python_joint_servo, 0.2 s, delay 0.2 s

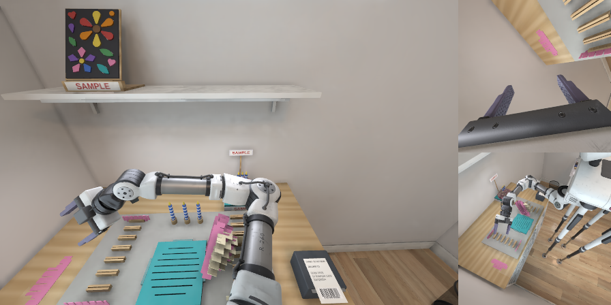R joints 23 90 -79 119 98 -44 -60, 555 426 253, -12 81 -57, -47 -55 -69, 88. Torso joints 674. Base. Camera 261 -3 652, 87 -3 -49, -4 -100 0
arm.servo_j([0.409, 1.564, -1.386, 2.078, 1.703, -0.775, -1.053])
arm.gripper.move(0.088)
torso.move(0.674)
base.move(0.000, 0.000, 0.000)

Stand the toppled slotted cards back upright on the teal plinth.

arm.servo_j([0.430, 1.614, -1.392, 2.057, 1.908, -0.863, -1.142])
torso.move(0.667)
